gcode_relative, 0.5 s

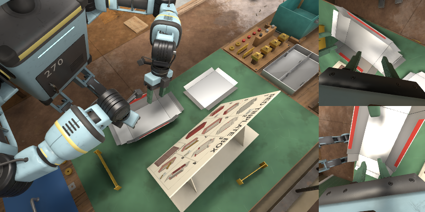R 446 -61 88, -18 17 -97, 98 3 -18, 33. L 483 83 82, -4 -37 -93, 23 90 -37, 60. Base. Camera 767 -234 725, -33 39 -86, 85 51 -10

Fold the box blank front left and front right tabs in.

T1 G91 G1 X-76.6 Y19.7 Z-8.5 A-14.9 B-21.3 C29.2 S59.6
T2 G91 G1 X-30.4 Y41.8 Z-3.0 A5.5 B-5.4 C10.8 S60.2
